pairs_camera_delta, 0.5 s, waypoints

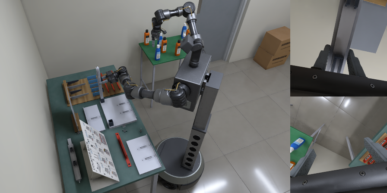R 96 -491 2120, -3 70 72, -39 65 -65, 110. L -374 -125 1941, -91 39 -13, 38 67 -64, 38. Base. Camera 2428, 3 -70 -72

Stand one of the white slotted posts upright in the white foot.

R: position x=+0 y=+0 z=+0 | L: position x=+0 y=+9 z=+9 rotation rx=+0.2 ry=+0.1 rz=+0.0 grip=-38
